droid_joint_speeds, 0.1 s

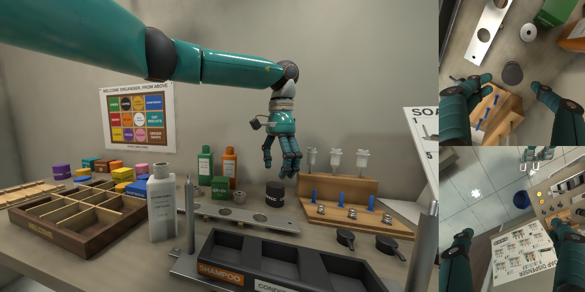R joints 136 69 -92 67 118 -115 -61, 476 -305 426, 0 0 -100, 0 100 0, 126, tips 0 -75 146, 12 74 147, -12 74 147. L joints 99 50 -80 72 -82 87 95, 574 189 106, -1 1 -100, 60 80 0, 64, tips 0 41 145, 12 -40 146, -12 -40 146. Torso joints 470. Base. Head 40 8. Camera 179 59 221, 76 64 -14, 64 -77 0

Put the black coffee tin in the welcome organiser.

[-0.01, -0.01, 0.00, -0.02, 0.00, 0.00, -0.01, 0.00, 0.000, 0.000, 0.000, 0.000, 0.000, 0.000, 0.000, 0.000, 0.000, 0.00, -0.01, 0.00, -0.02, 0.00, 0.00, -0.01, 0.49, 0.000, 0.000, 0.000, 0.000, 0.000, 0.000, 0.000, 0.000, 0.000, 0.000, 0.000, 0.000, 0.00, 0.00, 0.00]
